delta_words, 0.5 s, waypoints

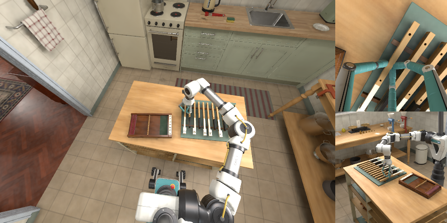R 148 872 473, 0 100 0, 100 0 -9, 7, tips 0 -14 199, 5 6 197, -5 6 197. Base. Camera 909, 0 88 47, 100 0 0

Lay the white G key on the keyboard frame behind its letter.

R left 5 up 44 near 2 tipnear 2 tipleft 2 open 3t500521491i486484492m514483492 B500500500
